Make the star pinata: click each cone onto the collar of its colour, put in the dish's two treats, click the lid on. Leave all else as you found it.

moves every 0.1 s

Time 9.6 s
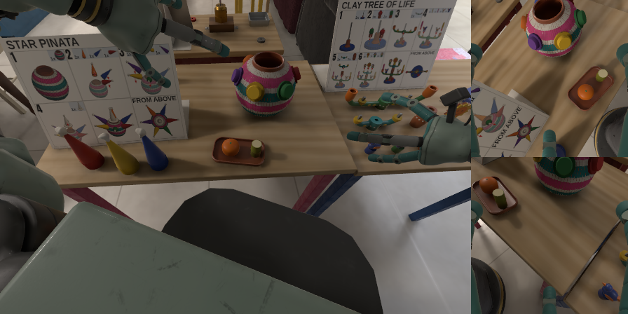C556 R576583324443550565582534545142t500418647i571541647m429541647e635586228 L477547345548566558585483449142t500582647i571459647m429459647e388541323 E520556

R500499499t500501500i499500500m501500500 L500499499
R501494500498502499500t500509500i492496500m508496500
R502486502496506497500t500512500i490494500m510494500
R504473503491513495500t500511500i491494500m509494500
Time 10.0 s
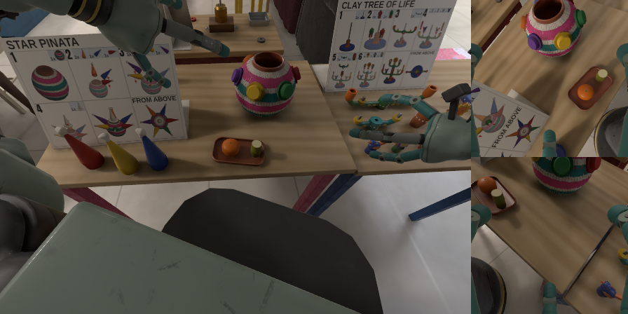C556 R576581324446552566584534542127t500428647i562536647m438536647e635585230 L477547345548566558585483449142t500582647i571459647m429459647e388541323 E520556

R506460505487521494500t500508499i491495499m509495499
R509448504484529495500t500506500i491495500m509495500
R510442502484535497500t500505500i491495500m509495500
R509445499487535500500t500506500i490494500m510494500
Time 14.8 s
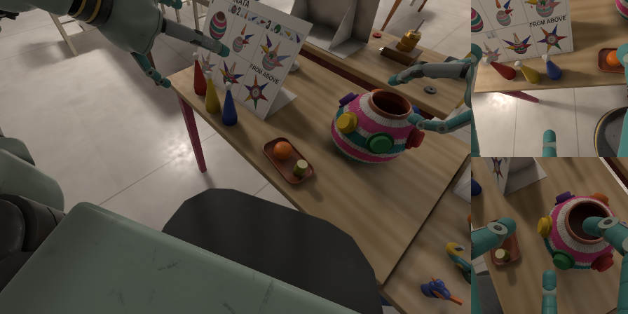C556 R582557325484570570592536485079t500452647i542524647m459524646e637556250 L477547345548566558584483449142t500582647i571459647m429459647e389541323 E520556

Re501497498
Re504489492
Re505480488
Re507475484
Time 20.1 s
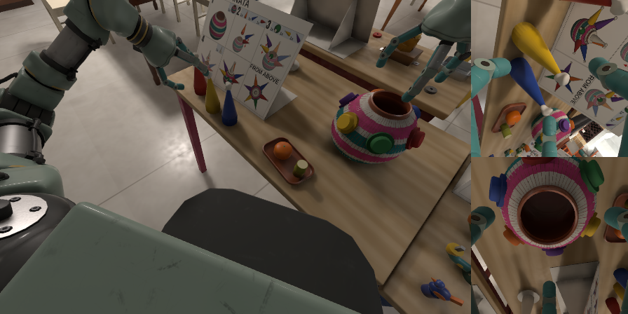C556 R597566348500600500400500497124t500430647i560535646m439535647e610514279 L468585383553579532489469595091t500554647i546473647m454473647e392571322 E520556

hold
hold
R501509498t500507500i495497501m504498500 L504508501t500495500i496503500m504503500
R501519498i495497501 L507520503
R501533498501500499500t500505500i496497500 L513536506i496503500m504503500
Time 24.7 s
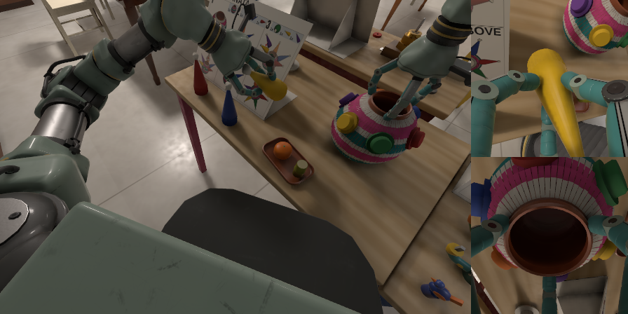C556 R597583348501600500400501498089t500446647i545526647m455526647e615524279 L520577360573567508563437455032t500522646i518490644m476485646e415569337 E520556

L544502446542554503500t500491496i496502498m511511495
L543504449542551501500t500490495i495503497m512512494
L544506454540547500500t499489495i496502498m513513493e536501511
L548511464534540499500t499491496i499500500m511512494
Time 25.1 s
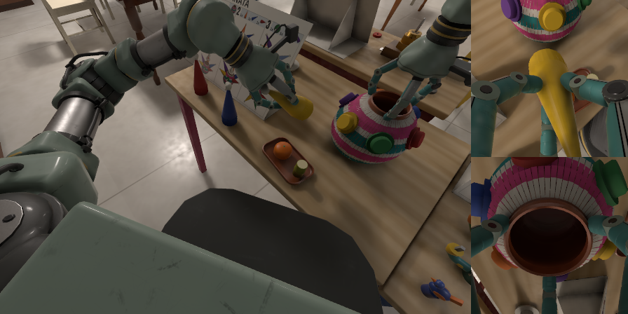C556 R597583348501600500400501498089t500446647i545526647m455526647e615524279 L533578345574567498526469409028t500522646i515491642m476485646e424567341 E520556

L552515475526531499500i501499501m510512495
L548517486517520499500i500501500
L540515494510511499500i500501500
L526510498t499490496i498502499m511513494
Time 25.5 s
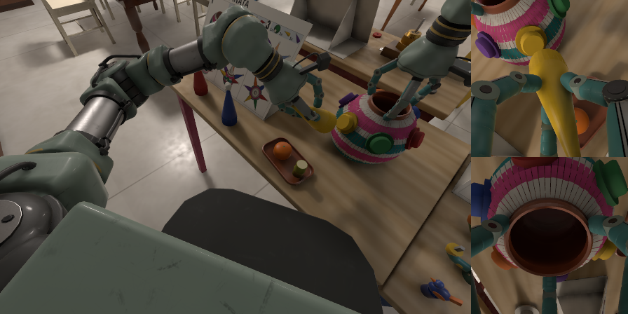C556 R597583348501600500400501498089t500446647i545526647m455526647e614524279 L547584340574567494505486401029t500522646i516491643m476485646e437569343 E520556

Lt500494497i503498501m507510496
Lt499492497i501499500m509511495
Lt500493497i503498501m507510496
Lt500494498i501499501m506508497
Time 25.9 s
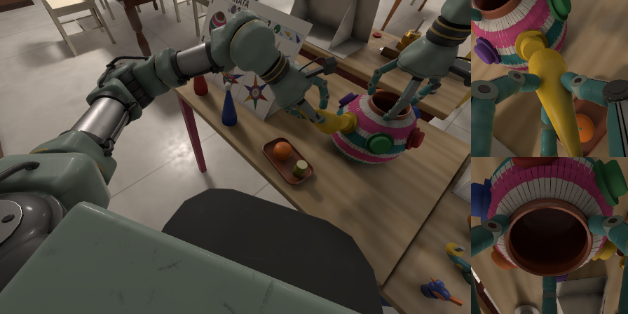C556 R597583348501600500400501498089t500446647i545526647m455526647e615524279 L549585340574567494504487401031t500522646i517490643m476485646e440570344 E520556

hold
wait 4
L499499499
hold
hold
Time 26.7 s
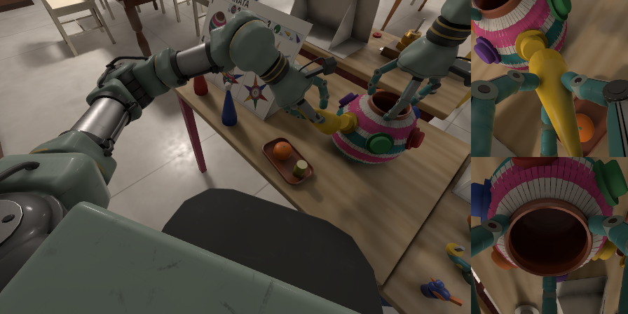C556 R597583348501600500400501498089t500446647i545526647m455526647e615524279 L549585340574567494504487401031t500523646i518489644m476485646e440570344 E520556

L500498498501499497500
L500498498503497493500
L502498499504496490500
L506499500505495488500
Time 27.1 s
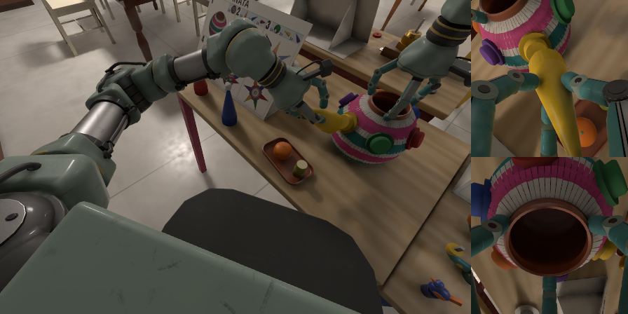C556 R597583348501600500400501498089t500446647i545526647m455526647e615524279 L550585340578562498506490401031t500523646i518489644m476485646e438572343 E520556

L511502501
L515505501502497494500
L516506501
Rm519488497 L516506501
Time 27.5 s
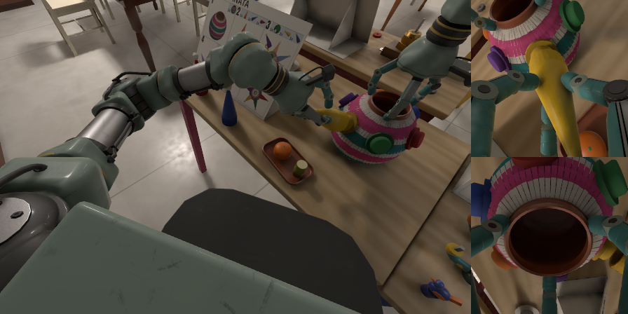C556 R597583348501600500400501498089t500446647i545526647m455526647e615524279 L554586341582557502508491401031t500523646i518489644m476485646e440577341 E520556

L515506501
L514506501
L513505501
L512504501
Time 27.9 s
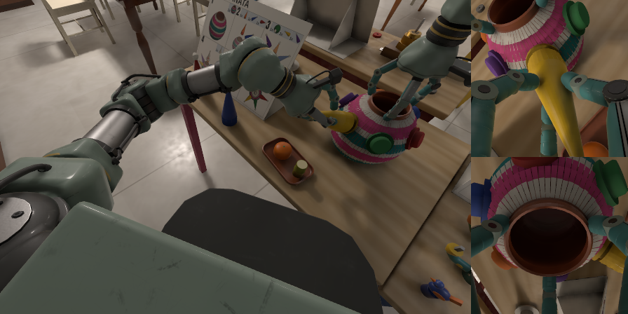C556 R597583348501600500400501497089t500446647i545526647m455526647e615524279 L558588342582557502508491401031t500523646i518489644m476485646e443578341 E520556

L509503501
hold
Lt500493497i499501499
Lt500492497i497502499m508510497
Lt500490496i495503497m510511495
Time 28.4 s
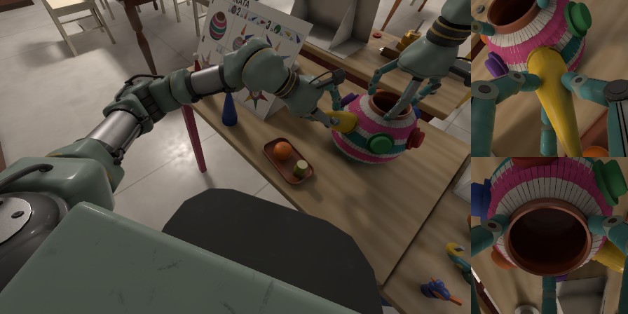C556 R597583348501600500400501497089t500446647i545526647m455526647e615524279 L560588342582557502508491401031t500523646i517490643m476485646e445579342 E520556

Lt500489496i494503498m511512495
Lt500491497i496502498m510509496
Lt500497499i499500500m503504499
L500500499t500501500i502499501m499500500
L493497498t500502500i504498501m498499500
L482492496t500503500i505498501m498499500
L467485493t500503500i505497500m497499500
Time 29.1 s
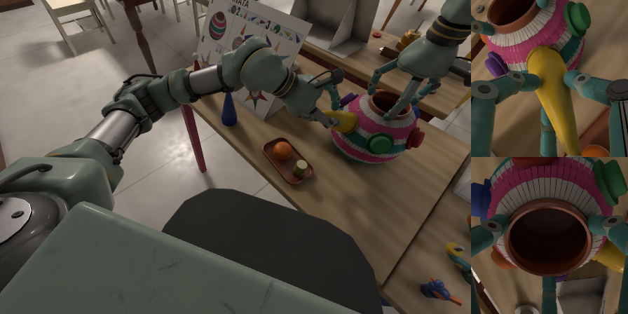C556 R597583348501600500400501497089t500446647i545526647m455526647e614524279 L558588342582557502508491401036t500527646i518489644m474483646e444578341 E520556

L452477491t500514500i513492502m489495501
L442472491496497500500t500521500i521488502m482491501
L438472493491493501500t500522500i523487502m481490500
L442476499481485502500t500514500m488494500
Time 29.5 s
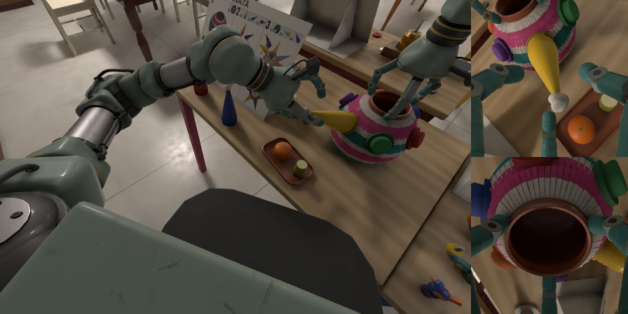C556 R597583348501600500400501497089t500446647i545526647m455526647e615524279 L543581340582557503511488401075t500547647i537479646m458476647e430574341 E520556

L448483505471477503500m495498500
L454489511462468504500i504498500
L458492516456462504500
L459494519454458504500e478500492
